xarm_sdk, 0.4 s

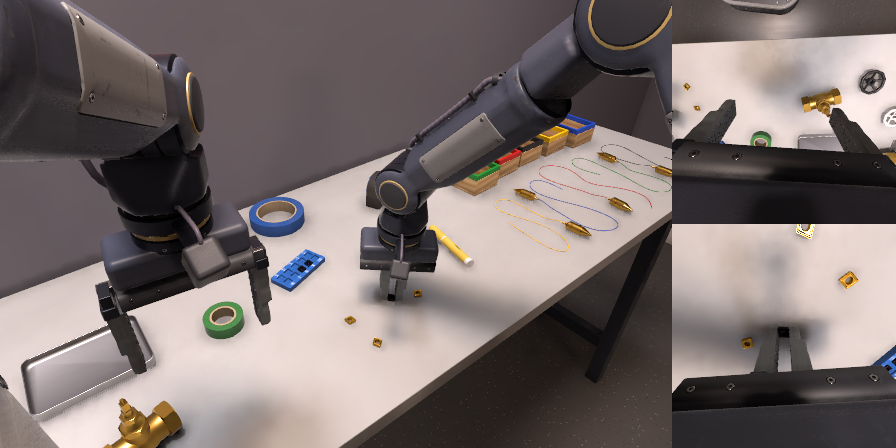R 561 -145 15, 14 -2 -99, 51 86 5, 12. L 437 164 205, 0 0 -100, 0 100 0, 110. Camera 100 189 540, 73 -38 -57, -47 -88 -3
right.set_servo_cartesian([560.7, -145.3, 15.4, 177.0, 7.5, 149.0])
right.set_gripper_position(93)
left.set_servo_cartesian([436.6, 163.7, 204.8, 180.0, -0.1, 180.0])
left.set_gripper_position(850)

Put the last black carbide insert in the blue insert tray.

right.set_servo_cartesian([562.1, -145.1, 17.4, 177.0, 7.5, 149.0])
right.set_gripper_position(72)
left.set_servo_cartesian([436.7, 163.6, 204.7, 180.0, -0.1, 180.0])
